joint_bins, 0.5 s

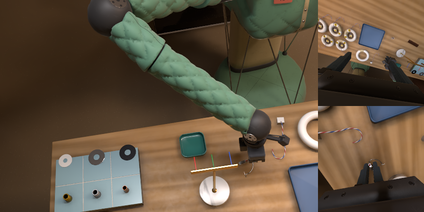R joints -42 132 30 122 106 -54 -28, 664 -302 862, 7 5 -100, 99 -16 6, 13. L joints 125 11 -101 72 -57 97 -120, 805 -100 1236, 0 0 -100, 0 -100 0, 110. Torso joints 516. Camera 1071 -539 2025, -50 -2 -87, 18 97 -13

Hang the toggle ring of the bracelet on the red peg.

161 114 124 143 123 139 195 25 128 128 128 127 128 128 128 255 128
